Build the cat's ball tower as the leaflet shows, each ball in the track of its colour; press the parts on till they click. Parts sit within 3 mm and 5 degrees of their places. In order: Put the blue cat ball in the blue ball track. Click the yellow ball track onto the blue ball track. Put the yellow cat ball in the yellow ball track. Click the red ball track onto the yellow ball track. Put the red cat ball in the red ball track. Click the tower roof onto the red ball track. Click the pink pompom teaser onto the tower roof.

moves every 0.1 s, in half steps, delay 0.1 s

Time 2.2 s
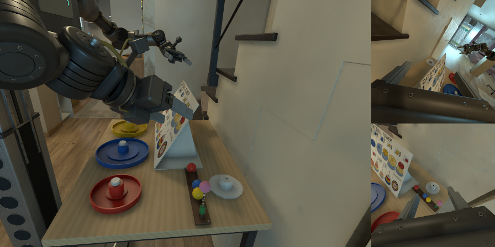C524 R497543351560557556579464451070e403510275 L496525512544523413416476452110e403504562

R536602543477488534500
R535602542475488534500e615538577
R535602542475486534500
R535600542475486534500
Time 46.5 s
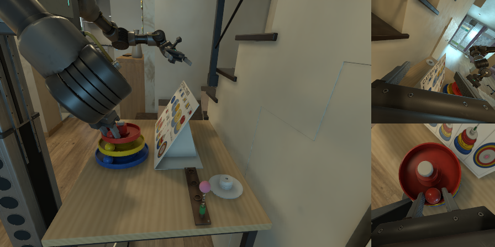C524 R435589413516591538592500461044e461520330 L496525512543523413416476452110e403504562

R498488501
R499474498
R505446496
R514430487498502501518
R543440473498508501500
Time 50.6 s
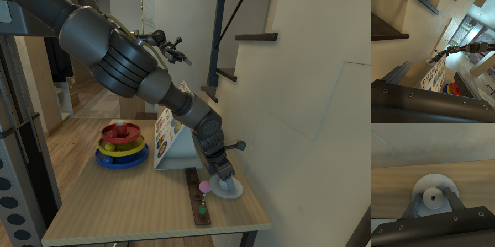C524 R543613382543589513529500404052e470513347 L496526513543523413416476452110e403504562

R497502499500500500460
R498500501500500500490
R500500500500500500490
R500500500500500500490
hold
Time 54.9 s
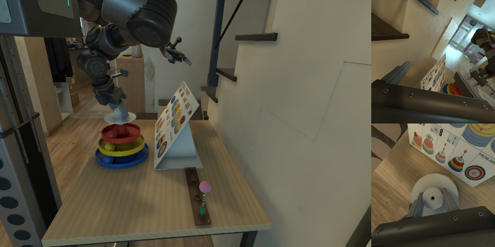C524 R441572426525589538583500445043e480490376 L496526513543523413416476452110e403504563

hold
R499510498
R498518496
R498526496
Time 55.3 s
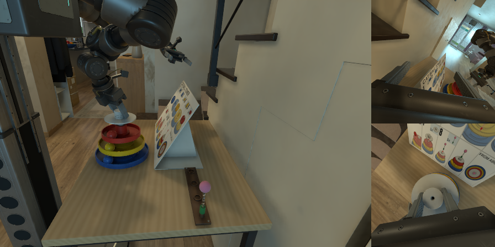C524 R441573426525589538583500445043e480490375 L496526513543523413416476452110e403504563

R499526498
R500528500
R499528498500498500500
R501530497
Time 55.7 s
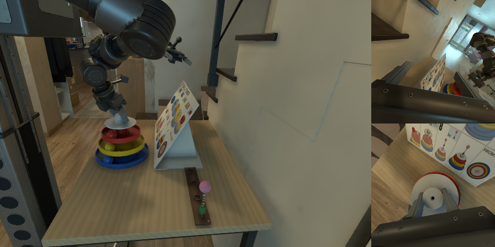C524 R441578426525589538583500445043e478496370 L496525512543523413416476452110e403504563

R501528497
R500528496
R500526496
R500510494498502501500
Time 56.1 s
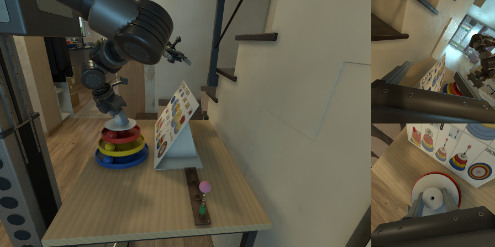C524 R441579426525588540584500446043e478499365 L496525512544523413416476452110e403504562

R498494490502502499500
R498490490
hold
hold
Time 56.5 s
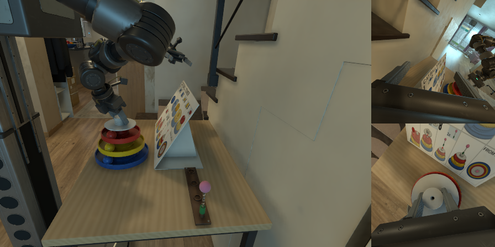C524 R441578425526588540584501445042e478499365 L497526513543523413416476452110e403504563

hold
hold
hold
hold
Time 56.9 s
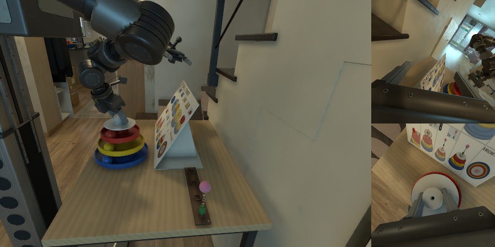C524 R441578425526588540584500445042e478499366 L497526513543523413416476452110e403504563

R499496498
hold
R498498501
R501502502498500501500
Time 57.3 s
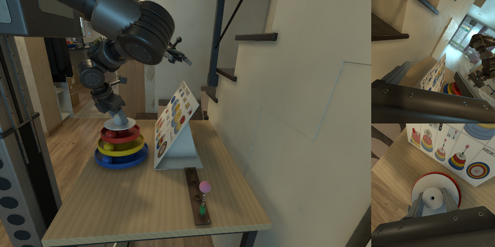C524 R441578425526588540584501445042e478499366 L496525512543523413416476452110e403504563

R501504502
R503504501496500502515
R501502502
hold
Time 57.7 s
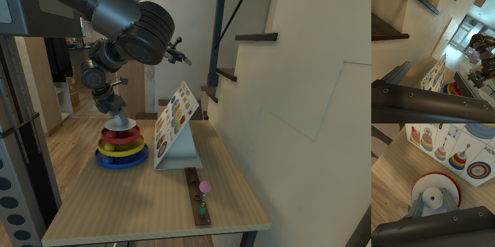C524 R441578426525589539584500445055e478498367 L496525512543523413416476452110e403504563

hold
hold
hold
hold
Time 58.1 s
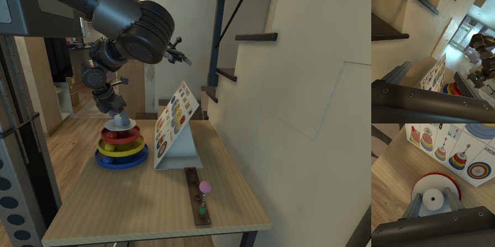C524 R441578426525589538584500445057e478498367 L496526513543523413416476452110e403504562

R498486496
R497470493
R496440486e518426568
R499424472500502500482e517384597
R521436441503508497500e518390558
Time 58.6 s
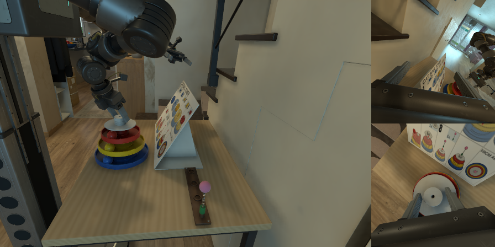C524 R441571424525589539584501445057e480487377 L496525512543523413416476452110e403504562

R541466411504516494500e520444481
R546496409504518494500e521504406
R541510422505516496500e512538360
R533518438505514496500e495572313
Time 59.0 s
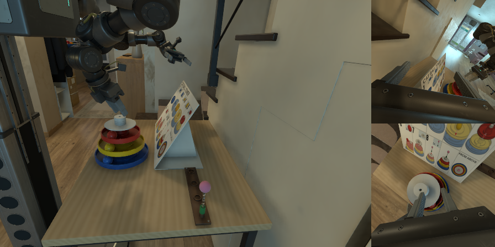C524 R446565412530587539579500439039e483480372 L496526513543522413416476452110e403504563

R530520448505514496500e456608258
R526516454505512496500e397636231
R528516453504512494500e345644238
R531514450506510493500e311622280
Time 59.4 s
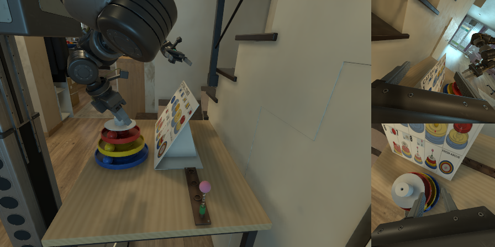C524 R452569401536585538573500432039e469504321 L497526513543523413416476452110e403504562

R533512449506510493500e306594328
R538512447506512493500e313568366
R552516439507516491500
R568524424509520490500
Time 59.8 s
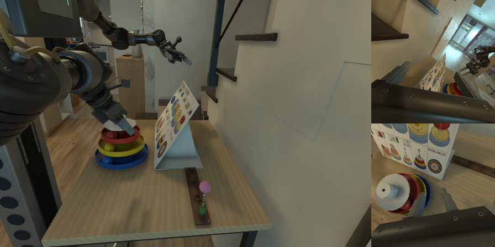C524 R458573391541583537568500426039e436518294 L496525512543523413416476452110e403504563

R582530411508524488500
R589532408510524487500
R594536410511526489500
R598538413512526488500
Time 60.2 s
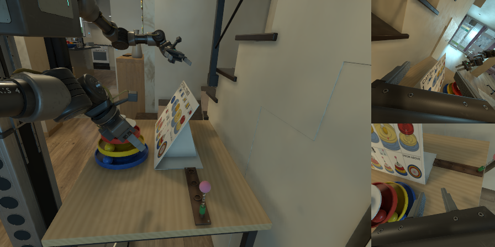C524 R470578377550580534558499418039e423516285 L496525512543523413416476452110e403504563

R599538421511526489500
R600538423511526489500
R603538426511526489500
R605540430509526490500
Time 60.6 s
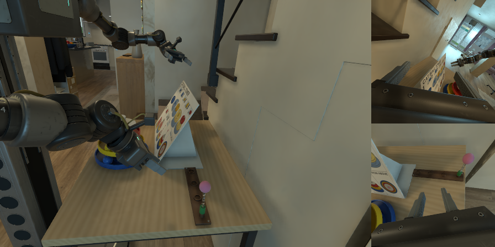C524 R491586359561573530542502409039e420514282 L496525513543523413416476452110e403504562

R600542438507522491500
R589540449506516493500
R567536467
R543528484
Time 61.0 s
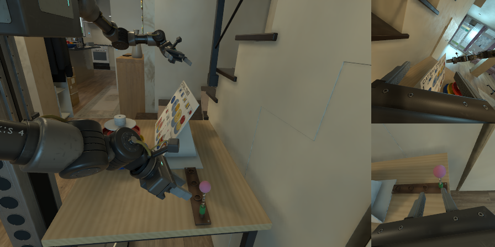C524 R509594347569568524530504405039e424518287 L496526512543523413416476452110e403504562

R522520495
R510512498
R503506501
hold
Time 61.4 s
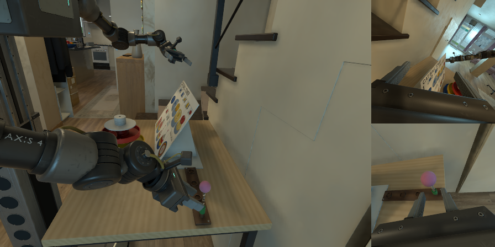C524 R513597346569568524530504405039e425519289 L496526512543523413416476452110e403504562

hold
hold
R506510504
R513522505500502500500
R523538508
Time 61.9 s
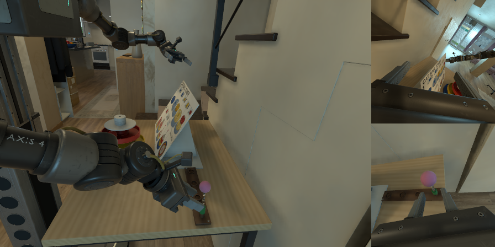C524 R513598346569568524530504405039e426520289 L496525512543523413416476452110e403504562

R530546509
R528542510
R520528507502500499460
R510514502
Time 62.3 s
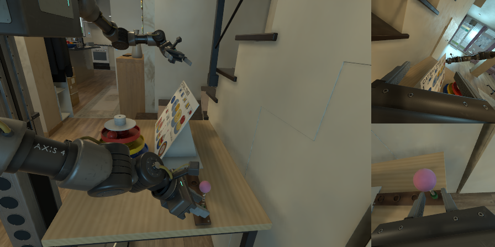C524 R518606348569568524529504404039e429525296 L496526512543523413416476452110e403504563

R504506500
hold
hold
hold
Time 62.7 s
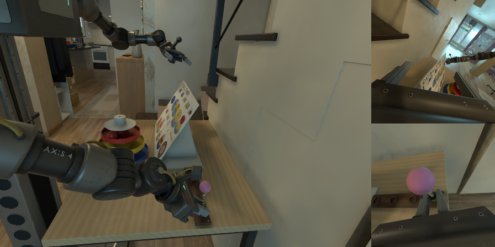C524 R520608348569568524529505404015e430526298 L496525512543523413416476452110e403504562

hold
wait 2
R500486500
R496472502
R484450513
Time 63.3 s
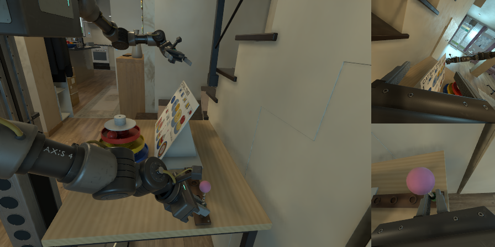C524 R520606348569568524529505404014e429525297 L496526512543523413416476452110e403504562

R466438532500498500500
R444434556498488501500
R426440572497476499500
R417448585497468499500
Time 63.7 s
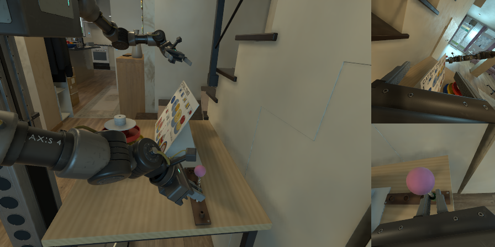C524 R514597353569568525531504405014e427522292 L496525512543523413416476452110e403504562

R414454589500462500500
R415456591498460501500
R414458589498460501500
R411458592498460501500
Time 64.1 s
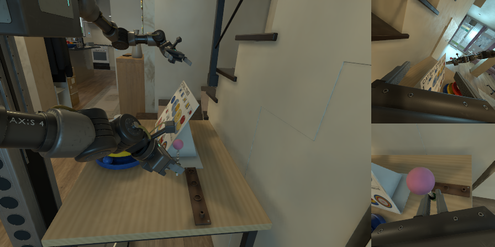C524 R497586372560568541554502416014e425519288 L496525512543523413416476452110e403504562

R412460589498460501500
R411460592498460501500e520500511
R412460589498460501500
R412460589498462501500
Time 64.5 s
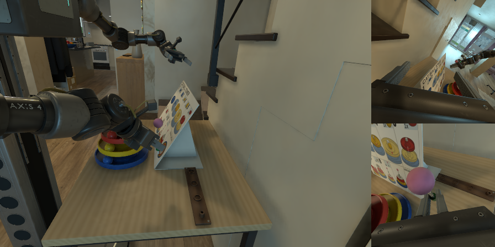C524 R480579389548569554574501432014e428519290 L496525512543523413416476452110e403504562

R411460588498462501500
R409458588498460501500
R409460588498460501500
R409460588498460501500
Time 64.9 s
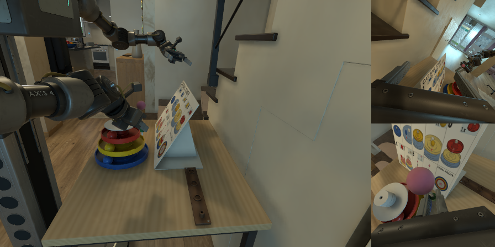C524 R463571405534570563588500453014e434522297 L496525512543523413416476452110e403504562

R410462586498462501500
R419466580498470501500
R428472572498478501500
R445484554498488501500
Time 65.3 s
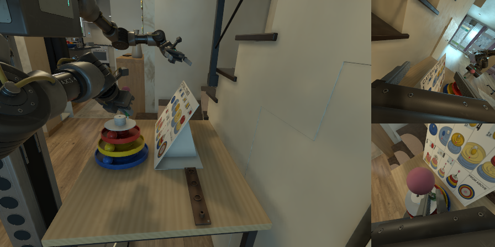C524 R449565419520571568596500471014e441525307 L496526512543523413416476452110e403504562

R463494535
R483502516
R493504505
R499504498
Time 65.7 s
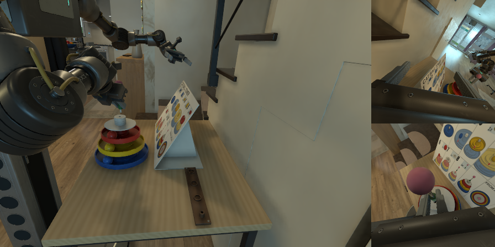C524 R441563427516571568597500477014e445528316 L496526513543523413416476452110e403504562

R500504500
R500502500
hold
hold
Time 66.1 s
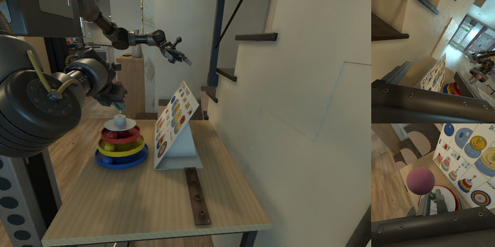C524 R441564427516571568597500477014e444529316 L496526512543523413416476452110e403504562

hold
R498504494500498500500
R499510492502498499500
R499518492
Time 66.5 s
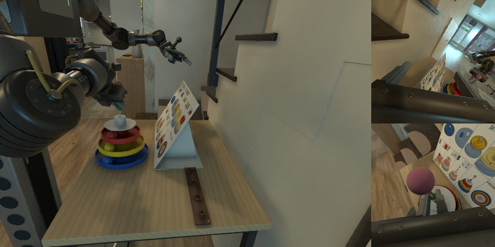C524 R441564427516571568597500477014e443529315 L496526513543523413416476452110e403504562

R500520496
R499518498
R500516500
R500512500
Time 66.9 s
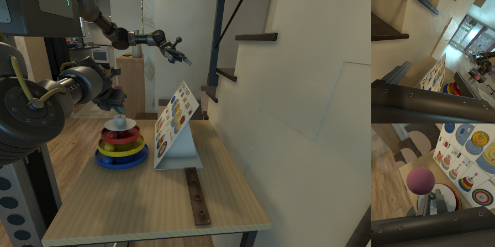C524 R440568426516571569597500478014e438531313 L496525512543523413416476452110e403504562

hold
R500500500500500500500
hold
hold
hold
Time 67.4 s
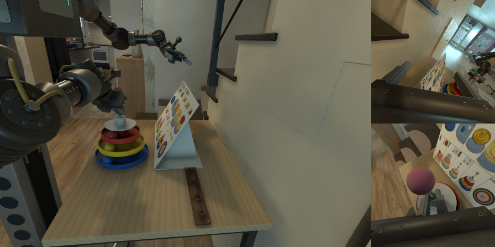C524 R441569426516571569597500478014e437531313 L496526512543523413416476452110e403504562

R500510500
R502520499498500501500
R502528499e493504503
R502528499496500500500
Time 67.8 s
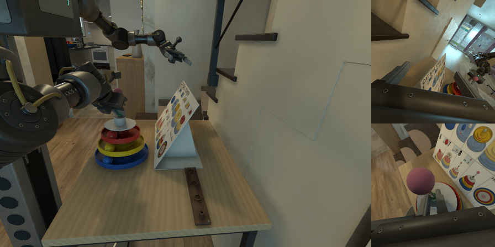C524 R440570426515571569597501478014e436532313 L496525512543523413416476452110e403504562

R502530499
R502526499
R501510497498500501500
R500494494502500499500
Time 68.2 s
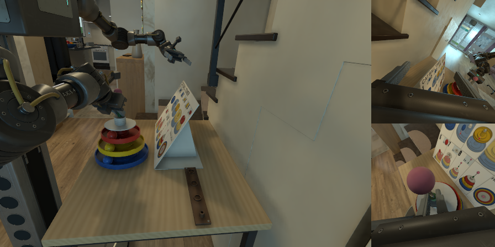C524 R440570426516570569597500478014e436532312 L496525512543523413416476452110e403504562

R500490494504500498500
hold
hold
hold
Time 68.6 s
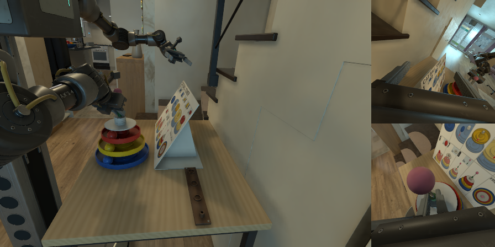C524 R441570425516569570597500478014e435532311 L497526512543523413416476452110e403504563

hold
hold
R500496500
hold
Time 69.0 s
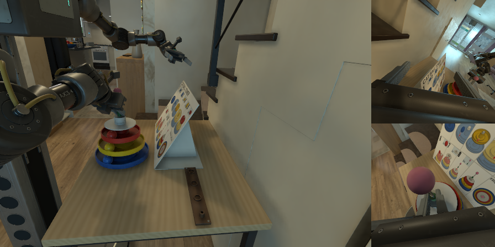C524 R441569426516569570597500478014e435532311 L497526513543523413416476452110e403504563

hold
R500500500498500501500
R502502504
R502504504498500501500
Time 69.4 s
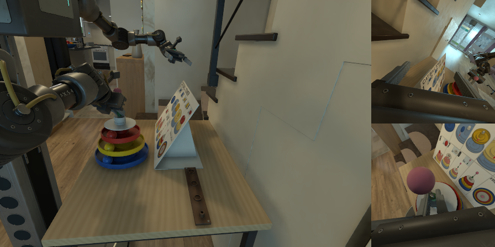C524 R440570426516570570597500478014e435532311 L496525512543523413416476452110e403504563

R502502504498500501522
hold
hold
hold
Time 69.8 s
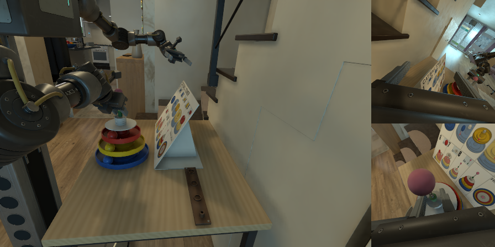C524 R441570426516571569597500478036e437532313 L496525512543523413416476452110e403504562

R500502500
hold
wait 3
R496500486
R495496472
